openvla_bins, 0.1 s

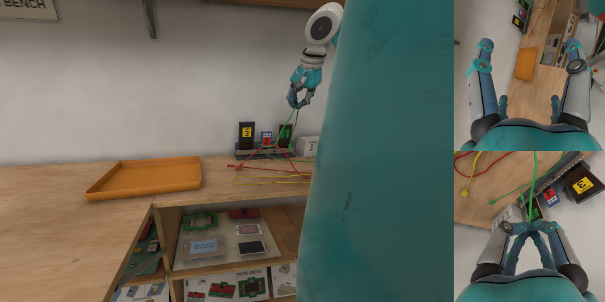R 238 -157 513, 7 63 77, -20 -75 63, 3, tips 0 -8 121, 8 0 121, 0 8 122, -8 0 122. L -246 -158 -40, 39 26 88, 85 26 -46, 126, tips 0 73 123, 73 0 123, 0 -73 123, -73 0 123. Base. Head -57 20. Camera 280, 0 -94 -34

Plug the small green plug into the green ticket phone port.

131 129 125 128 128 128 0 128 128 128 128 128 128 128 128 128 128 128 128 128 128 128 128 128 128 255 128 128 128 128 128 128 128 128 128 128 128 128 128 128 128 128 128
